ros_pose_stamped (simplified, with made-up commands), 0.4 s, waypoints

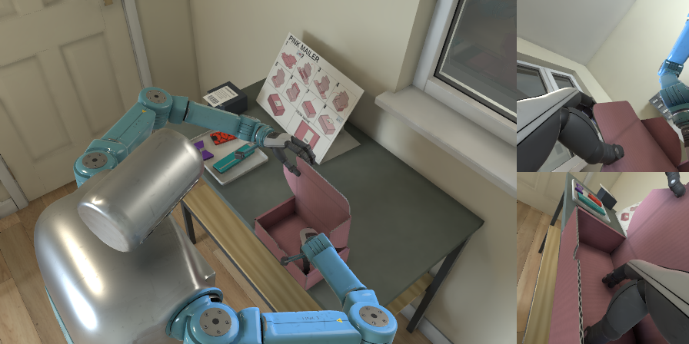R 487 -58 16, 2 1 -100, 62 78 2, 93, tips 16 -5 124, 21 102 125, 4 104 125. L 562 64 243, 16 -85 -49, -13 48 -87, 51, tips 18 -13 125, 20 -79 125, 4 -79 125. Base. Camera -59 -551 1173, 41 54 -74, 80 -61 0
right_pose: {position: {x: 0.4867, y: -0.0583, z: 0.0162}, orientation: {x: 0.331, y: 0.944, z: 0.008, w: 0.005}}
right_gripper: {position: 0.0933}
right_thumb: {thumb_x: 0.0157, thumb_y: -0.0051, thumb_z: 0.1236}
right_index: {index_x: 0.0212, index_y: 0.1023, index_z: 0.1254}
right_middle: {middle_x: 0.0036, middle_y: 0.1041, middle_z: 0.1251}
left_pose: {position: {x: 0.5625, y: 0.0639, z: 0.2428}, orientation: {x: -0.100, y: 0.858, z: -0.502, w: 0.036}}
left_gripper: {position: 0.0512}
left_thumb: {thumb_x: 0.0177, thumb_y: -0.0133, thumb_z: 0.1245}
left_index: {index_x: 0.0205, index_y: -0.0794, index_z: 0.1253}
left_middle: {middle_x: 0.0037, middle_y: -0.0795, middle_z: 0.1253}
base: {forward: 0.0000, left: 0.0000, turn_left: 0.000}

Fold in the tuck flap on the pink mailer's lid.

right_pose: {position: {x: 0.4866, y: -0.0581, z: 0.0150}, orientation: {x: 0.331, y: 0.944, z: 0.009, w: 0.006}}
right_gripper: {position: 0.0928}
right_thumb: {thumb_x: 0.0159, thumb_y: -0.0047, thumb_z: 0.1233}
right_index: {index_x: 0.0211, index_y: 0.1032, index_z: 0.1254}
right_middle: {middle_x: 0.0046, middle_y: 0.1032, middle_z: 0.1261}
left_pose: {position: {x: 0.5542, y: 0.0621, z: 0.2403}, orientation: {x: -0.028, y: 0.855, z: -0.489, w: 0.170}}
left_gripper: {position: 0.0495}
left_thumb: {thumb_x: 0.0138, thumb_y: -0.0148, thumb_z: 0.1243}
left_index: {index_x: 0.0209, index_y: -0.0793, index_z: 0.1253}
left_middle: {middle_x: 0.0038, middle_y: -0.0795, middle_z: 0.1252}
base: {forward: 0.0000, left: -0.0001, turn_left: 0.000}
